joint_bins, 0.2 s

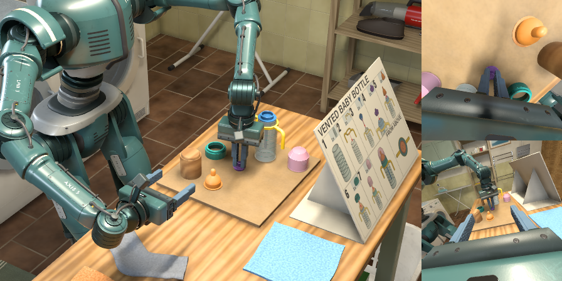R joints 75 54 -98 54 1 88 -111, 523 -278 1052, 1 100 -7, 100 -1 -1, 80. L joints 96 10 -120 77 104 -64 -14, 501 34 915, -1 -1 -100, -97 -26 1, 11. Torso joints 456. Base. Camera 1260 -1218 1951, -47 69 -55, 83 56 0

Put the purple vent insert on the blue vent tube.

128 128 128 128 128 128 128 185 133 130 131 131 130 124 129 0 128 128 128 128
